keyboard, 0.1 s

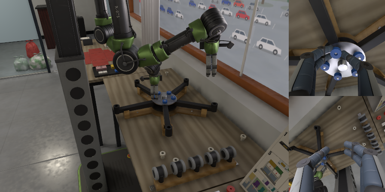R 275 379 859, 11 99 4, -20 6 -98, 36, tips 0 -27 146, 12 26 147, -12 26 147. L 46 638 1096, 2 100 -3, 15 2 99, 19, tips 0 18 145, 12 -18 146, -12 -18 147. Base. Camera 740, -2 50 86, 100 3 0

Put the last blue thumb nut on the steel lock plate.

R> x1 L> x15
